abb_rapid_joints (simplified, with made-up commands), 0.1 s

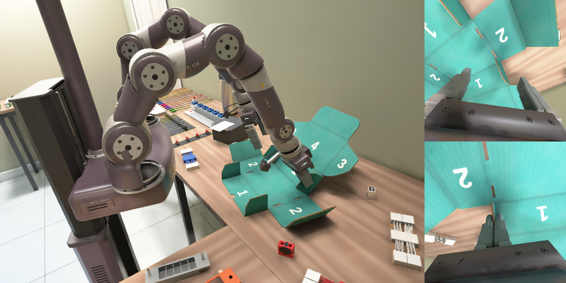R joints -6 33 33 90 0 0 -1, 534 -139 943, 39 4 -92, -13 99 -1, 7. L joints -13 13 45 89 14 17 -36, 474 81 1006, 26 -13 -96, 59 81 5, 94. Torso joints 797. Base. Camera 172 -792 1461, 12 89 -44, 97 -20 -13
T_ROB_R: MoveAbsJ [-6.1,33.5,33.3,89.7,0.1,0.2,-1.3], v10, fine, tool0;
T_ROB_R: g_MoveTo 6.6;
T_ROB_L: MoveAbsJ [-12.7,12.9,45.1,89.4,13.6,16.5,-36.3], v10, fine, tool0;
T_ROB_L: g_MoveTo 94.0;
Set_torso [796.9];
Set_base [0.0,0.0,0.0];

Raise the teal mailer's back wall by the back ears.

T_ROB_R: MoveAbsJ [-5.7,30.6,39.0,94.2,-2.8,-15.3,1.2], v300, fine, tool0;
T_ROB_R: g_MoveTo 0.0;
T_ROB_L: MoveAbsJ [-12.2,14.6,43.3,87.3,10.0,24.4,-45.8], v100, fine, tool0;
